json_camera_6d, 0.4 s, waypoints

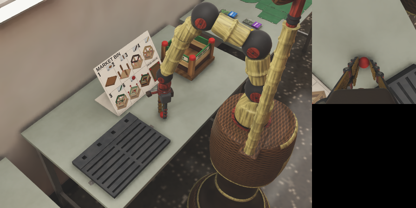R 41 46 1918, 0 67 75, 26 72 -64, 35. Base. Camera 2306, 0 -67 -75
{"arm": {"position": [0.041, 0.046, 1.918], "rotation": [0.965, -0.194, 0.176, 0.262, 0.720, -0.643], "gripper": 0.035}, "base": [0.000, 0.000, 0.000]}

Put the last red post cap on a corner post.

{"arm": {"position": [0.041, 0.026, 1.902], "rotation": [0.962, -0.201, 0.183, 0.271, 0.719, -0.639], "gripper": 0.024}, "base": [0.000, 0.000, 0.000]}
